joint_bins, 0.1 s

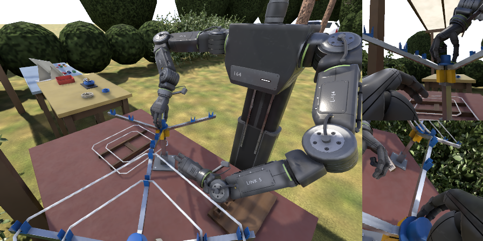R joints 82 78 -112 135 35 -46 58, 398 -237 249, -2 -1 -100, 94 35 -2, 36, tips 12 15 104, 20 64 105, 6 64 105, -9 34 55, -18 33 48. L joints 56 22 -108 66 17 45 79, 422 -67 160, -41 -74 -53, -52 67 -53, 40, tips 12 -13 105, 20 -66 105, 5 -65 105, -9 -34 55, -18 -33 50. Torso joints 840. Base. Camera 774 274 641, -59 -62 -52, -72 69 1

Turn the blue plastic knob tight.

139 126 119 117 182 139 54 115 128 128 128 128 128 128 128 128 128 128 128 128 128 128 128 128 127 128 127 128 129 128 128 128 128 128 128 128 128 128 128 128 128 128 128 128 128 128 129 128 128 128
